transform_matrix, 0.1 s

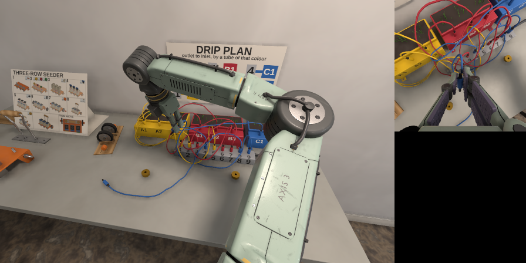R 721 167 190, 32 -19 -93, -51 -86 0, 11. Base. Head 9 38. Camera 241 14 549, 78 12 -62, 16 -99 0
matrix: 0.797 -0.513 0.320 0.721 -0.477 -0.859 -0.188 0.167 0.371 -0.003 -0.929 0.190; gripper: 0.011
base: 0.000 0.000 0.000
head: 0.159 0.665

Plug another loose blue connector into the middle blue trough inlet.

matrix: 0.736 -0.494 0.462 0.714 -0.415 -0.869 -0.267 0.101 0.534 0.005 -0.846 0.199; gripper: 0.000
